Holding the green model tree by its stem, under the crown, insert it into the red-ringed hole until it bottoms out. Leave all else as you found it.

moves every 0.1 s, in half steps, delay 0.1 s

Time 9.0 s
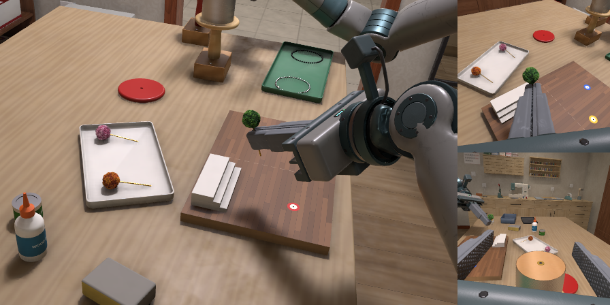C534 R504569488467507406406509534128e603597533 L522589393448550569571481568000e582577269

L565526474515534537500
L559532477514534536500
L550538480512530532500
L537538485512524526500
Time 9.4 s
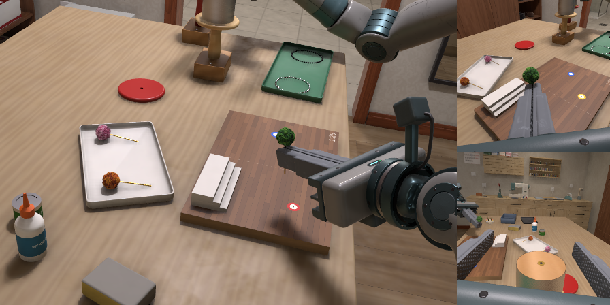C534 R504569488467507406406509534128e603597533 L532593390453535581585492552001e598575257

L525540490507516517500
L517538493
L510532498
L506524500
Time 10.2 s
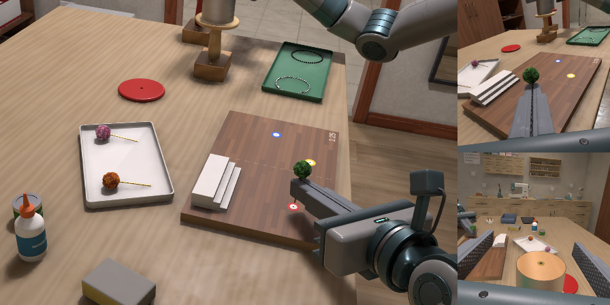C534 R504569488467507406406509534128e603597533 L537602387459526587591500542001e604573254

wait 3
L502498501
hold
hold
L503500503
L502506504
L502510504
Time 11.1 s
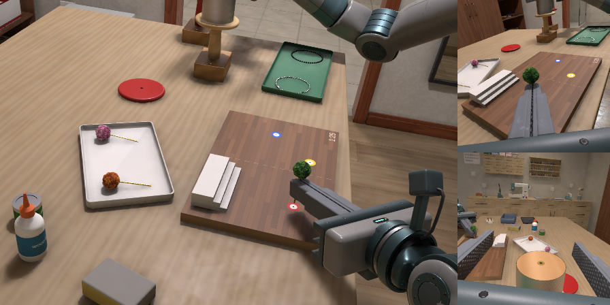C534 R504569488467507406406509534128e603597533 L537602388459526587591500542001e603573254

L502510504
L502510501
hold
hold
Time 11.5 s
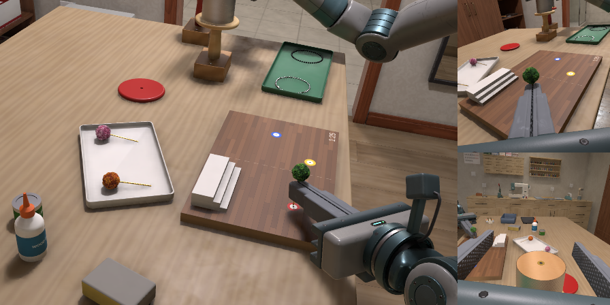C534 R504569488467507406406509534128e603597533 L536604388459526587591500542001e603574255

L503500500
L504500501
L504500498500500500500
L503500497
L501502498
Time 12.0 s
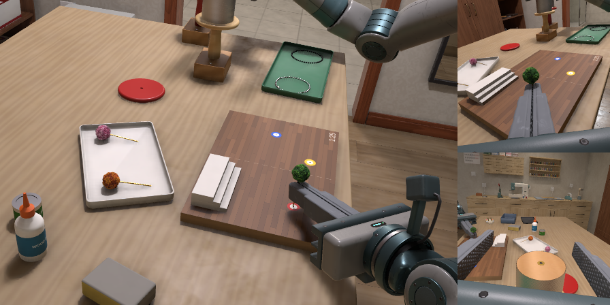C534 R504569488467507406406509534128e603597533 L537604388459526587591500542001e604575255

L501504498
L500506500
L500510500
L500514500
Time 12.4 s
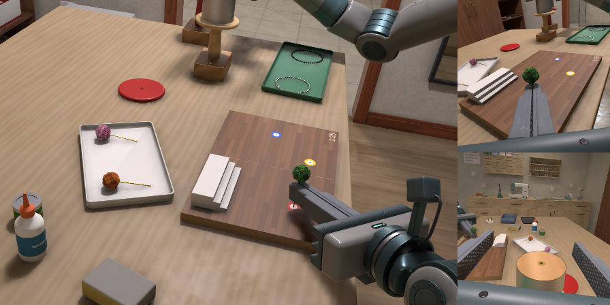C534 R504568488467507406406509534128e603597533 L537604388459525588591500542001e604574255

L500498500
hold
hold
hold
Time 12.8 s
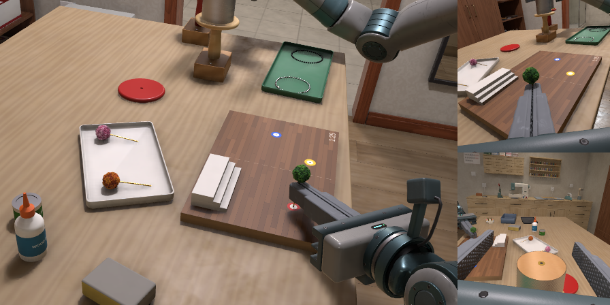C534 R504569488467507406406509534128e603597533 L537604388459525588591500542001e604574255

L503498500500500500500
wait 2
L504498498
hold
L503500497
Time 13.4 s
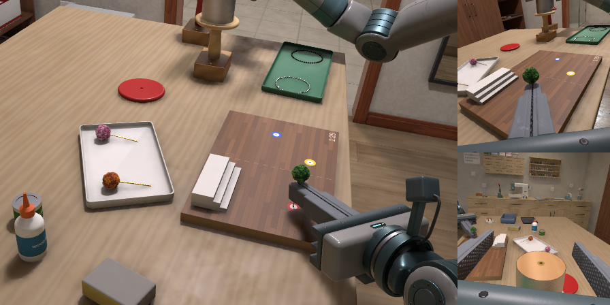C534 R504569488467507406406509534128e603597533 L537604388459525588591500542001e604574255

hold
hold
hold
L504500501
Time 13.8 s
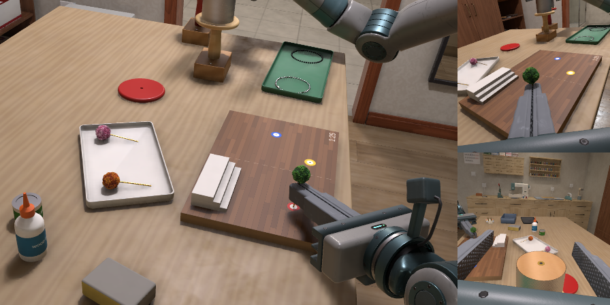C534 R504569488467507406406509534128e603597533 L537604388459525588591500542001e604574254

hold
L504498498
L503500497
hold
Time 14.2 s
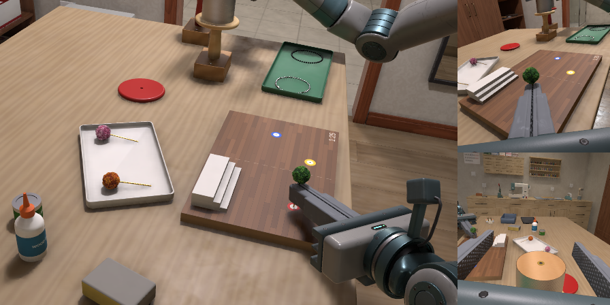C534 R504569488467507406406509534128e603597533 L537604388459525588591500542001e604574254

L503504500
L503506500
L503508500
L503508500
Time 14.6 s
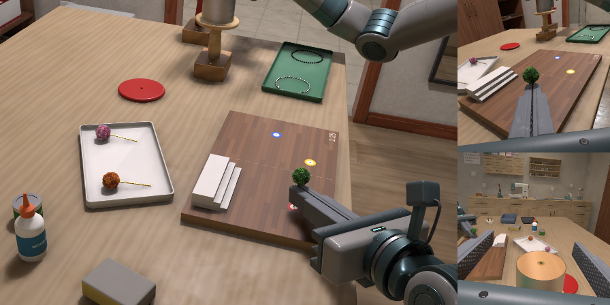C534 R504569488467507406406509534128e603597533 L537605388459525588591500542001e604574254

L503510500
L503512500
L503512500
L503510500
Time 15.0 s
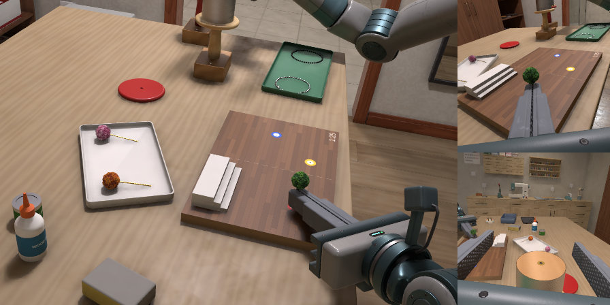C534 R504569488467507406406509534128e603597533 L537607388459525588591500542001e604575255

L503508500
L502510501
L503498500
hold
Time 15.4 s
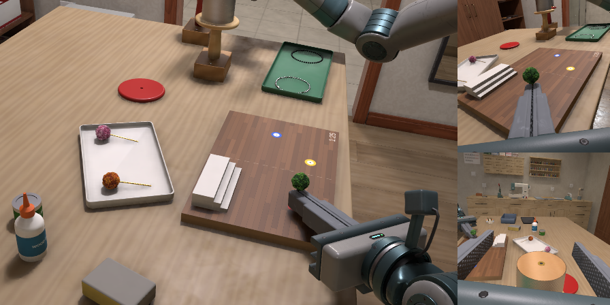C534 R504568488467507406406509534128e603597533 L537607388459524588591500542001e605576255

hold
hold
hold
hold
L503500500500500500533
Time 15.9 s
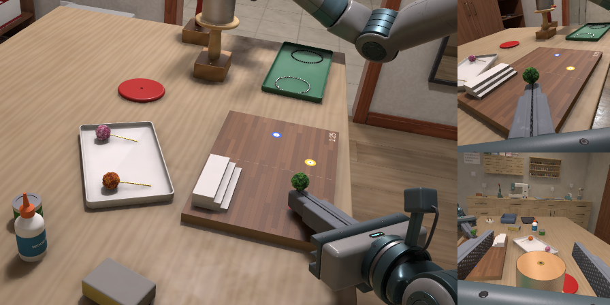C534 R504569488467507406406509534128e603597533 L537607388459525588591500542001e604575255

hold
hold
L500498500
L503496497500500500511
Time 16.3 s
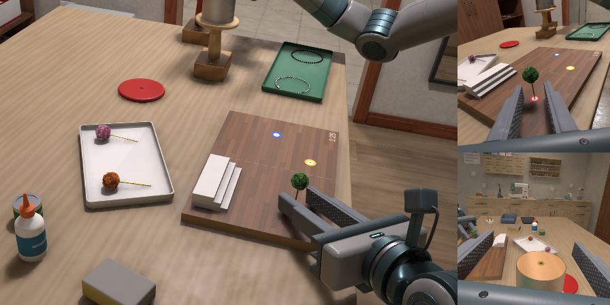C534 R504569488467507406406509534128e603597533 L537607388459525588591500542034e605575255

L507494485
L515486471500500500515
L524470454
L530452441500500500510
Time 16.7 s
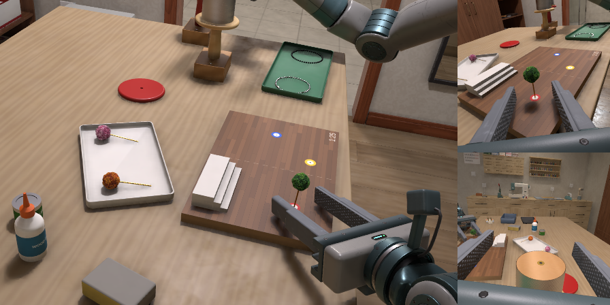C534 R504569488467507406406509534128e603597533 L537607386459525588591500542060e605573253

L531434437
L530424438
L525424453
L519436466
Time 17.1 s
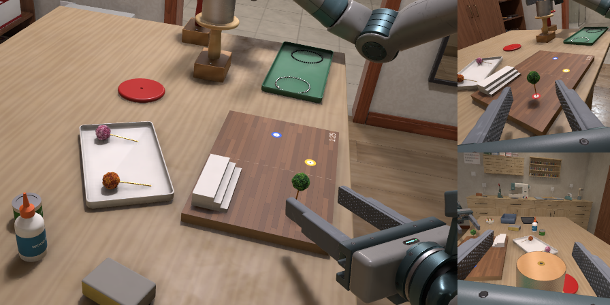C534 R504568488467507406406509534128e603597533 L542598377459526588591500542070e610559246

L513458482
hold
hold
hold
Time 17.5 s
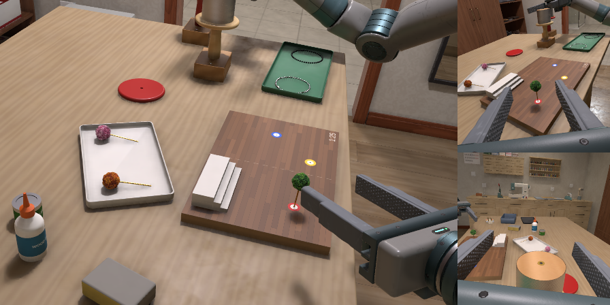C534 R504569488467507406406509534128e603597533 L544591372459526587591500543070e613549243

hold
hold
hold
hold
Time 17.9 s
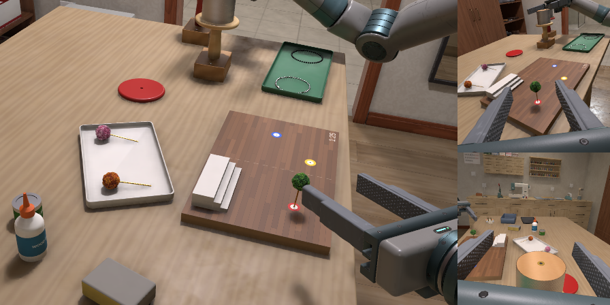C534 R504569488467507406406509534128e603597533 L544590372459526588591500542070e613548243

L503498503
hold
hold
hold
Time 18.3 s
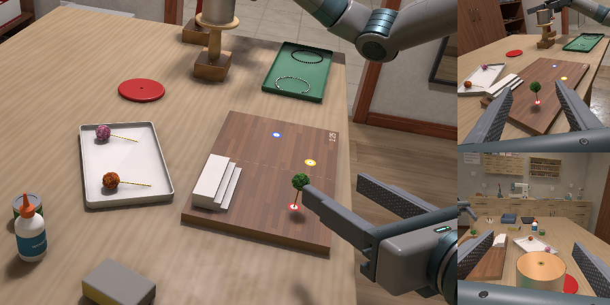C534 R504569488467507406406509534128e603597533 L544590372459526588591500542070e613548243

done
